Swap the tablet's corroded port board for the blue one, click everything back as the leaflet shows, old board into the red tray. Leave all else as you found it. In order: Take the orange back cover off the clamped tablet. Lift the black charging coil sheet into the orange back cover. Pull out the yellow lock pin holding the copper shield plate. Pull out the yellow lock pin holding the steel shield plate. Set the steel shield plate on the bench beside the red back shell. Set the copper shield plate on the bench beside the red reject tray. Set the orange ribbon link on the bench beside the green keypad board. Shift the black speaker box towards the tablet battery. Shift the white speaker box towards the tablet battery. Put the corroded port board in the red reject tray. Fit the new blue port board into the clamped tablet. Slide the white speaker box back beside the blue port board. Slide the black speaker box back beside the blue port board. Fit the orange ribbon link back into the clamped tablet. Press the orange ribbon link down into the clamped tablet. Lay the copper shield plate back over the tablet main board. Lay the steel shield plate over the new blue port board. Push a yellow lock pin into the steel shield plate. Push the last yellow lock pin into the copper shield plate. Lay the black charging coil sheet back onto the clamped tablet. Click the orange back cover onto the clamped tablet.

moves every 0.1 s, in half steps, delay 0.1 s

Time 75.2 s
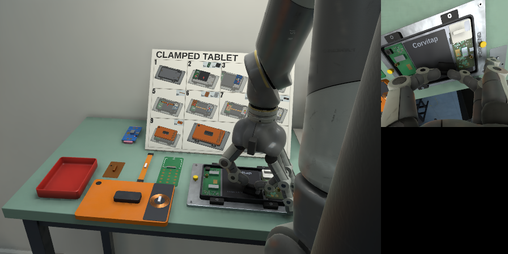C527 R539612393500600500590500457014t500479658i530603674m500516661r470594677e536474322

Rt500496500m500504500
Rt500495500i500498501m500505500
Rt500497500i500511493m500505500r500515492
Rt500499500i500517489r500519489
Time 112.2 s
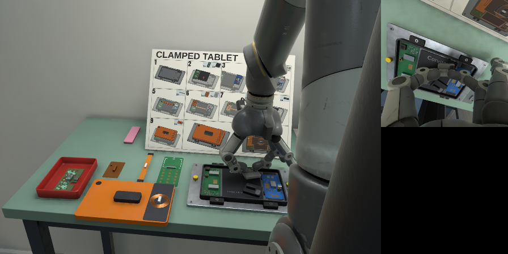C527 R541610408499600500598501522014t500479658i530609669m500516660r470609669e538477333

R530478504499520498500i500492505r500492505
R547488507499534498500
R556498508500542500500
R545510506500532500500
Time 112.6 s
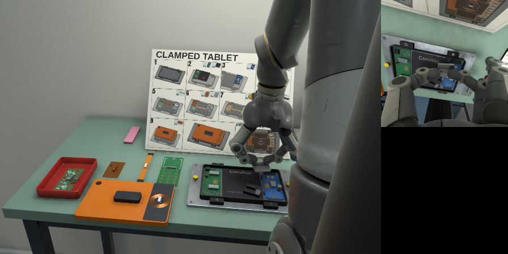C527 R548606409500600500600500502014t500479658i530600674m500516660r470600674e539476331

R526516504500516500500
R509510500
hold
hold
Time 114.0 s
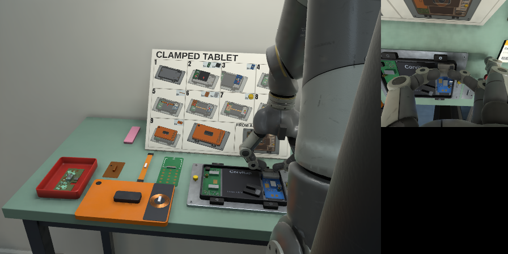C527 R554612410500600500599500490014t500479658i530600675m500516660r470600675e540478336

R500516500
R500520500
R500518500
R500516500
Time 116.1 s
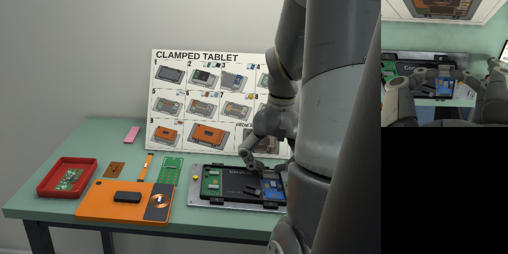C527 R553612410500600500599500489024t500475658i530608670m500522660r470608670e540478336

Ri500513490r500512490
Rr500509493
Ri500505496r500506494
R500492500i500505496r500504497
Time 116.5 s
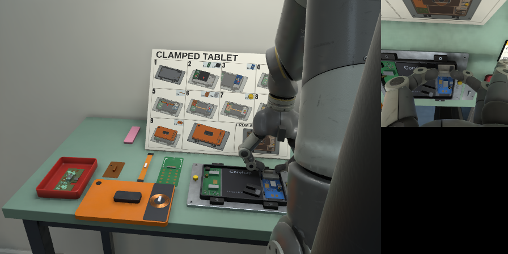C527 R554612410500600500599500489024t500475658i530621661m500523660r470622659e540478336

R500482500i500504496
R498472496
R494464492500502500500i500502498
R480470476500512500500i500503497
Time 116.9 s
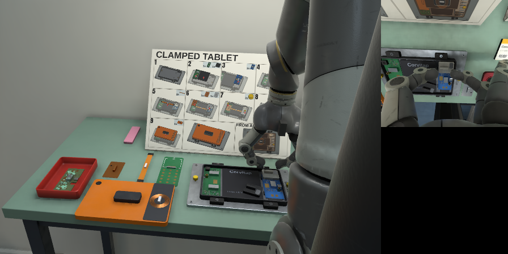C527 R553608409500600500599500489024t500475658i530622660m500523660r470625657e540477334

R461486454500528500500i500503497
R449498440499536498500i500504496
R448500438500538500500
R457504449498532501500i500503497
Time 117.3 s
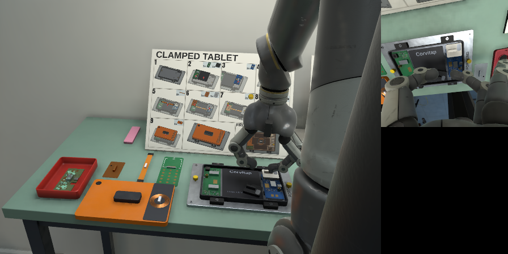C527 R544605399501600501595500468024t500475658i530621660m500523660r470625657e539474323

R474508466498518501500i500503497
R486510484498508501500
Ri500503497
hold
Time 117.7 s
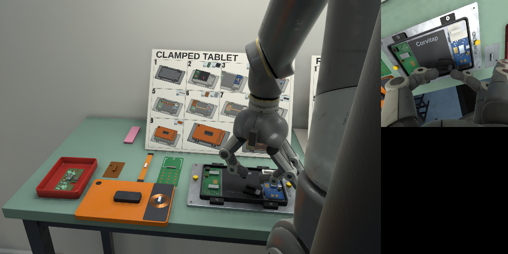C527 R539606392500600500590500456024t500475658i530620661m500523660r470625657e538473317

R500500500500500500500
R500500500i500503497
hold
Ri500503497
Ri500506494
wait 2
R498512501500498500500
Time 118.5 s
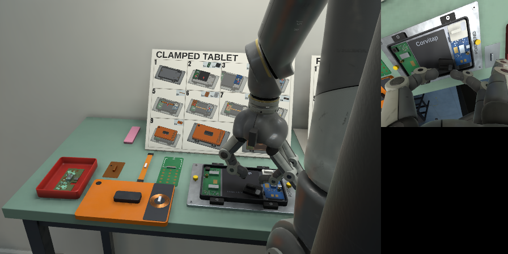C527 R539606392500600500590500456024t500475658i530618662m500523660r470625657e538473317

R498524501
R500526500
R502520499
hold
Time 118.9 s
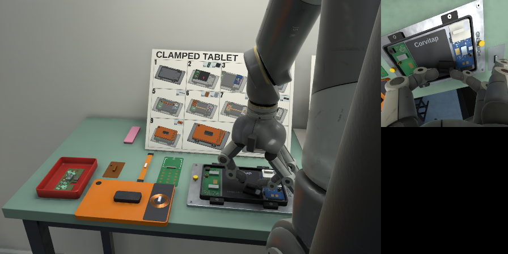C527 R539610393500600500590500457024t500475658i530619662m500523660r470625657e538474320

R500502500
hold
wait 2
Rt500505500m500494500
hold
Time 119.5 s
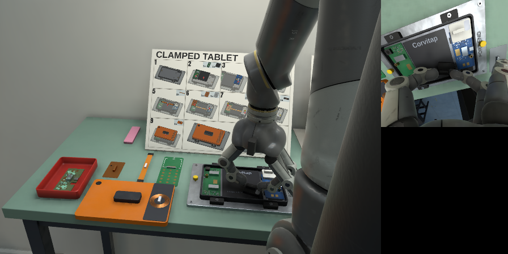C527 R539612393500600500590500457024t500475658i530619662m500523660r470625657e538474321

Rt500505500
Rt500504500m500494500
Rt500503500m500494500
R500502500t500499499m500497498
Rt500501498i500503497m500495496r500498502
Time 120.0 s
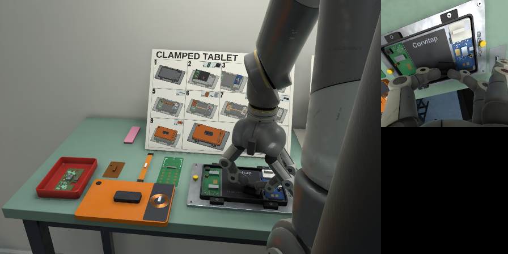C527 R539611393500600500590500457014t500479659i530619662m500517662r470625657e538474321

Rt500503497i500499501m500492495r500493506
Rt500504497i500495504m500493496r500492507
Rt500506497i500494504m500492496r500491507
R500492500i500494505r500492506
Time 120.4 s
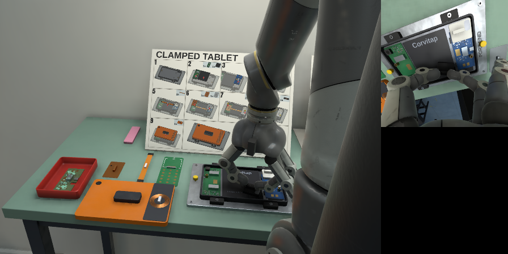C527 R539612393500600500590500457014t500478658i530615665m500516660r470618663e538474321

R500478500i500494504r500492506
R508472499500492500500i500492505r500492505
R521476493500482500500
R538486487500470500500
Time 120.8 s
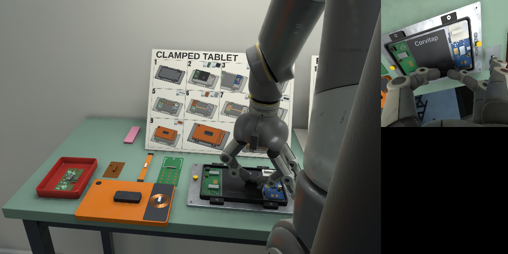C527 R540607392500600500592500461014t500478658i530607671m500516660r470608670e538473318

R553494481498458501500i500495502r500495503
R549504482498460501500i500496502r500493504
R533512490500474500500i500495502
R515512495499488498500i500495502
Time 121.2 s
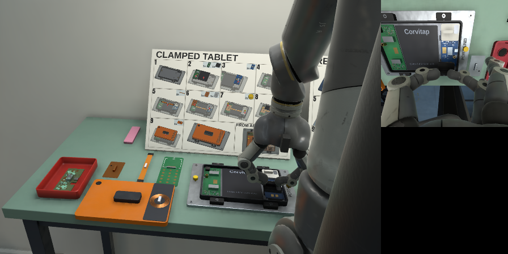C527 R550607389499600500599501487014t500478658i530601674m500516660r470602674e540473315

R505506498499496498500
R502502499i500496502r500498500
hold
Rr500498501
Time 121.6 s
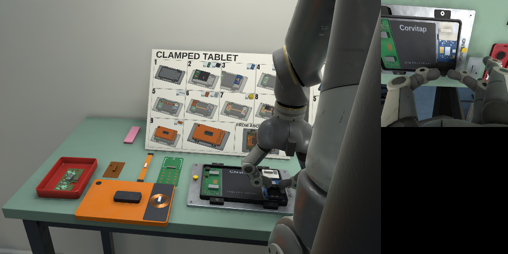C527 R551608388500600500600500491014t500478658i530596676m500516660r470598675e540473316

Rr500497501
hold
hold
R499500503494498501500
R500500504487498501500
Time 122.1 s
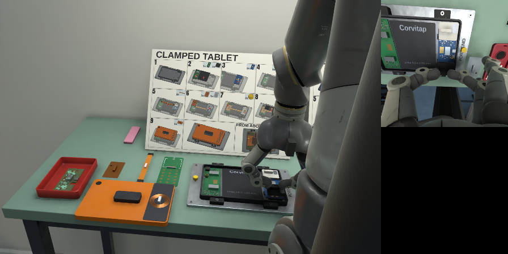C527 R551608388500600500600500490014t500478658i530594677m500516660r470594676e540473316

R500500504486498502500
R499500503487498501500
R501500502492498501500
hold
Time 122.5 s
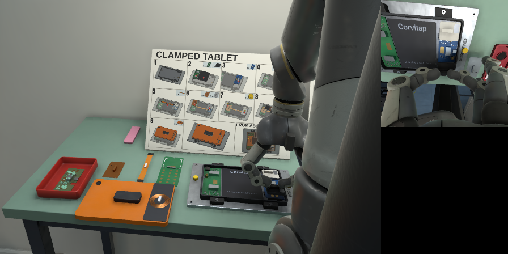C527 R551608389499600490600500492014t500478658i530594677m500516660r470594676e540474322

hold
hold
hold
R500508500
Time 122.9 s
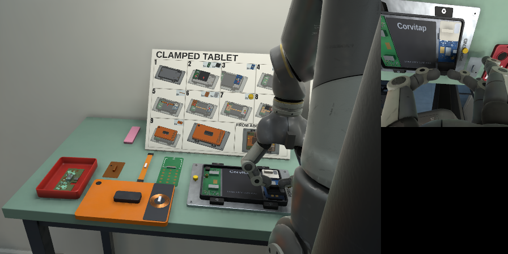C527 R551608389499599489600500493014t500478658i530594677m500516660r470594676e540474323

R499514498
R497518499
R498516501502502499500
R500516500
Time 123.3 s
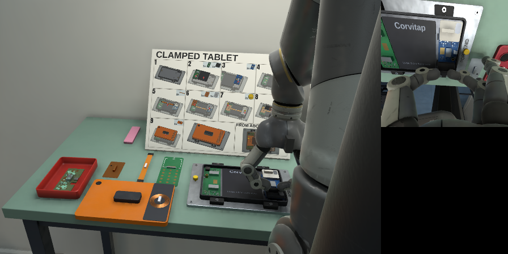C527 R551611389499599489600500493014t500478658i530594677m500516660r470594676e540475325

R500514500500500500500
R500516500
R502520499
R502520499
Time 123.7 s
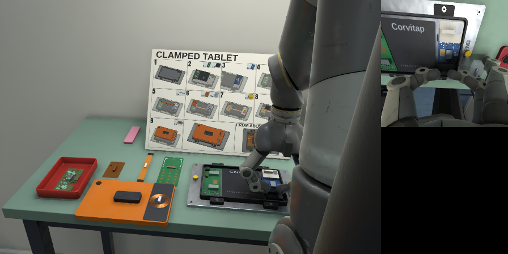C527 R551613389499599489600500492015t500479657i530594677m500517659r470594676e539475327

R500516500
R500506500
R500498500
R500496500
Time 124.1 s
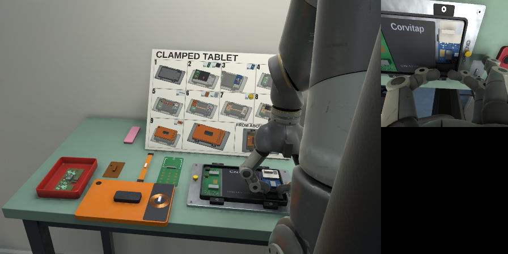C527 R551613389499599490600500492015t500478657i530594677m500517658r470594676e539475327

hold
hold
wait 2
R500492500
R500484500
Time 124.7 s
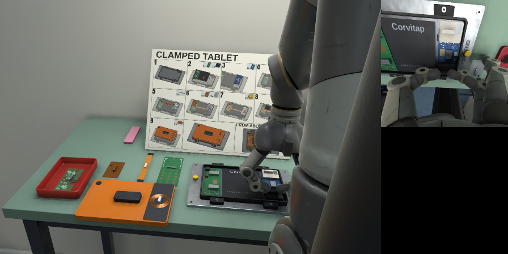C527 R551612389499599489600500492014t500479658i530594677m500516660r470594676e539475326

R500480500
R499484498
R500490500
hold
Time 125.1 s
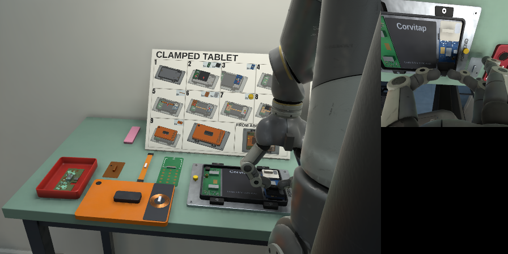C527 R551609389499599489600500492014t500479658i530594677m500516660r470594676e540474323

Rt500505498m500490495
hold
hold
hold
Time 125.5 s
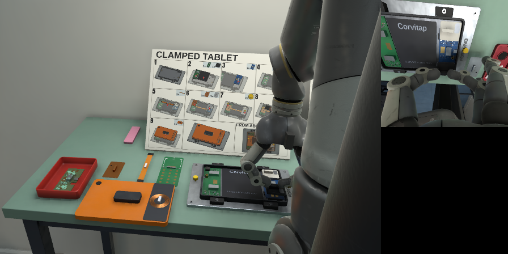C527 R551608389499599489600500492014t500478658i530594677m500516660r470594676e540474323

hold
R501500497508500499500
R499500494517498499500
R499498492522498499500
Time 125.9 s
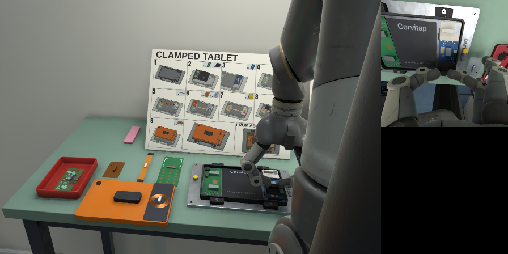C527 R551608389499600491600500492014t500478658i530594677m500516660r470594676e540474321

R499500494519500498500
R499500498
hold
hold
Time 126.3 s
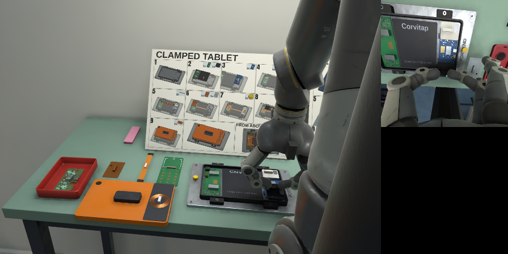C527 R551608388500600504600500493014t500478658i530594677m500516660r470594676e541472313

hold
hold
R500500500502500499500
hold
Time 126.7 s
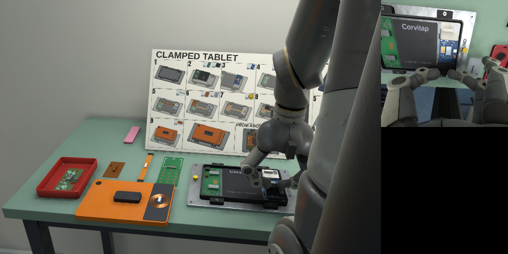C527 R551608388500600504600500493014t500478658i530594677m500516660r470594676e541472313

hold
R500500500
hold
R500500500498500501500
R501500502494500501500
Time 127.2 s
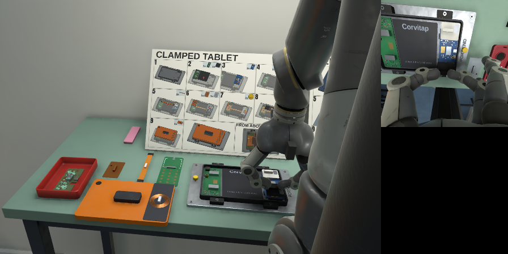C527 R551608388501600504600500493014t500478658i530594677m500516660r470594676e541472313

R501500502490498502500
R501500502486498502500
R502500504483500501500
R500502504485500500500
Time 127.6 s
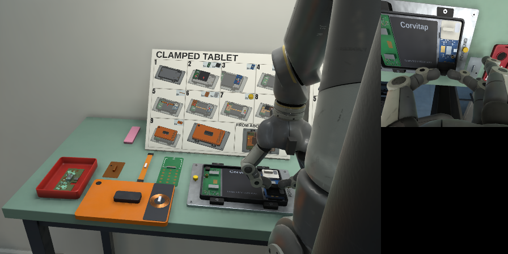C527 R551608388500600495600500494014t500478658i530594677m500516660r470594676e540473317

R499500503487500501500
hold
hold
hold
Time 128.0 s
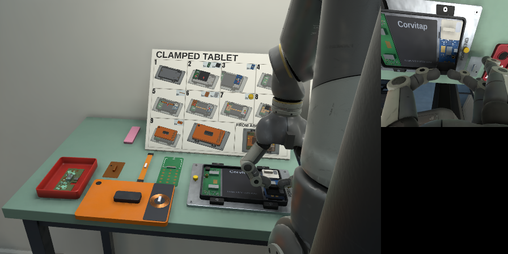C527 R551608388499599488600500494014t500478658i530594677m500516660r470594676e540474323

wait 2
R500508500500496500500
R502516499500492500500
R502518499500492500500
R500516500500492500500
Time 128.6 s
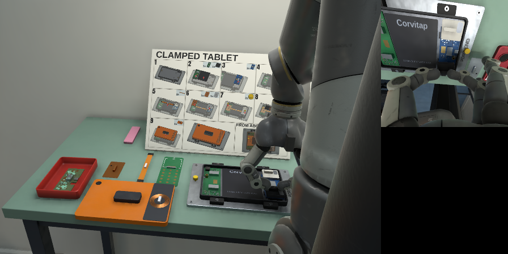C527 R551610388499599488600500497014t500478658i530594677m500516660r470594676e539474325

R500516500
R500516500
R500518500
R500522500
